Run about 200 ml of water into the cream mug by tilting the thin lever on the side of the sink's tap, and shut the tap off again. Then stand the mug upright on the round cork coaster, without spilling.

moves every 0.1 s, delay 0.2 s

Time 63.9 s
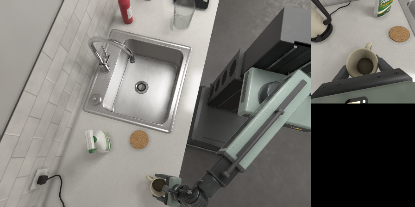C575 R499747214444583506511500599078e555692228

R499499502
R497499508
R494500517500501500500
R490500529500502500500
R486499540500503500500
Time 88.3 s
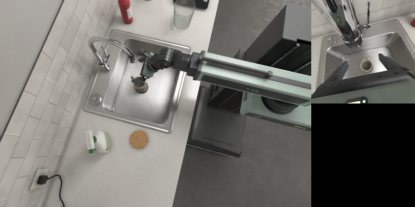C575 R475740357446583515526500597110e535685340

R500504499e500504500
R500509500e501510500
R500515500e501516501
R500520500e499519501
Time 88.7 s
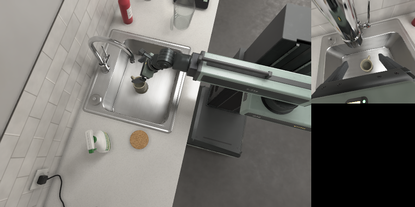C575 R475742357446583515526500597110e535687340

R500524500e498522501
R500528500e496522502
R500527500e496522501
R500526500e498522501
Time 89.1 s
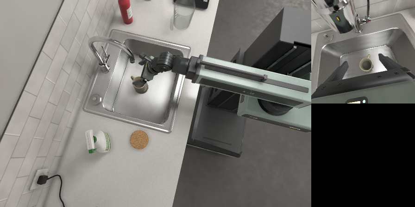C575 R475752357447584514526500597110e534696340

R500525500500500502500e499522500
R500526500e499522501
R500526500e499522500
R500526500e499522500
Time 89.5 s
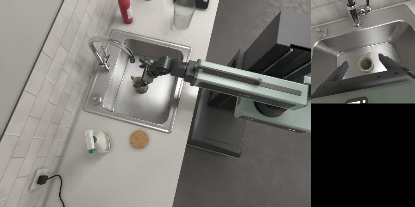C575 R474762357447584514526500597110e534706340

R500525500e499522500
R500525500e500522499
R500526500e499522500
R500525500e499522500
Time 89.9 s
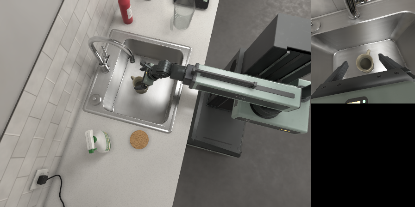C575 R474772357447584514526500597110e534716340

R500526500e499522500
R500526499e499522500
R500526499e499522500
R500525500e500522500
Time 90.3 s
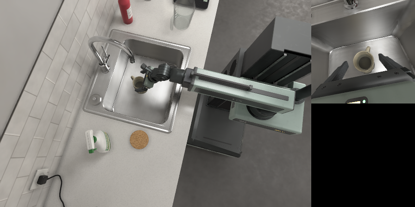C575 R474781357447584514526500597110e534723340

R500525500e500522500
R500524500e500522500
R500520500e503522499
R500515500e503517499
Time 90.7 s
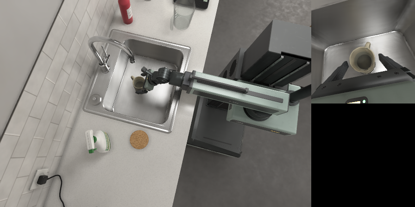C575 R474791357447584514526500597110e534733340

R500508500e501509499
hold
hold
R495499501
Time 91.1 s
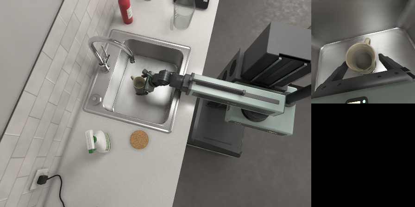C575 R474796357446583514526500597110e535741340

R490500503
R490500503
R492500502
R495499501
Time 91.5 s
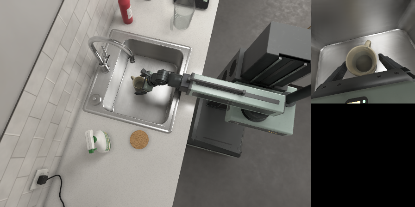C575 R472796357446583514526500597110e533741340

hold
hold
R500500500500500500460
R500500500500500500460
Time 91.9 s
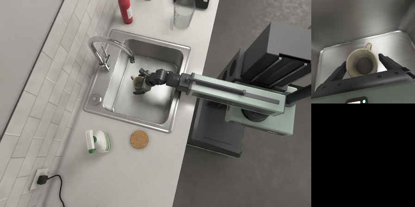C575 R470796358446583514526500597110e531741341

R500500500500500500460
hold
R500500500500500500460
R500500500500500500490
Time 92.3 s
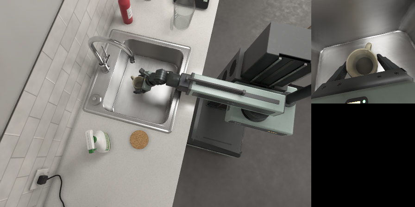C575 R470796358446583514526500597084e531741341

R500500500500500500490
R500500500500500500490
hold
hold
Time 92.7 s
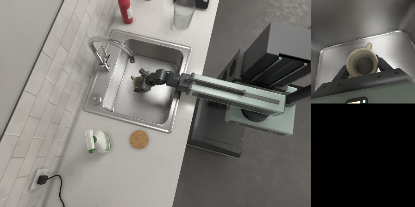C575 R470796358446583514526500597078e531741341

hold
hold
R500498500
R500495500e500495499
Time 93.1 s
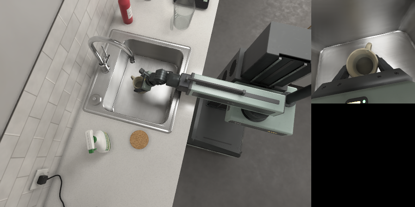C575 R470796358446583514526500597078e531741341

R500489500e500489499
R501483500e501484499
R501476499e503480499
R501472499e505478498
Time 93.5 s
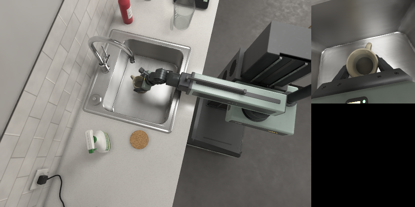C575 R470793358446583514526500597078e530738341

R501470500e505478498
R500471500e504478499
R500473500e501478500
R500473500e501478499
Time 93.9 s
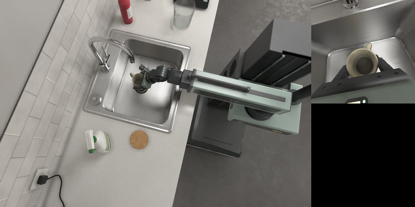C575 R470782358444582515526500597078e532729341

R501473500e501478499
R501474500e501478499
R500473500e501478499
R500474500e501478499
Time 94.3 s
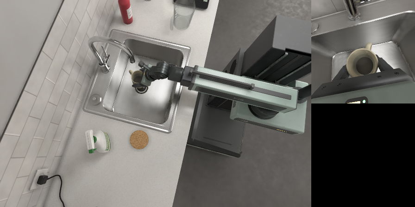C575 R470771358444582515526500597078e532716341

R501473500e501478499
R501473500e502478499
R501473500e502478499
R500473499e501478499
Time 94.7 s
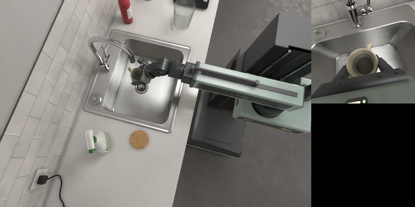C575 R470762358444582515526500597078e532709341

R500474499e500478499
R500476500e499478500
R501479500e497478501
R501485500e498484500
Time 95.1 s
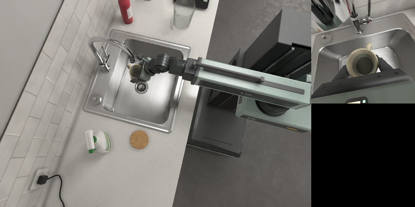C575 R470752358444582515526500597078e532699341

R501492500
R500498500
hold
hold
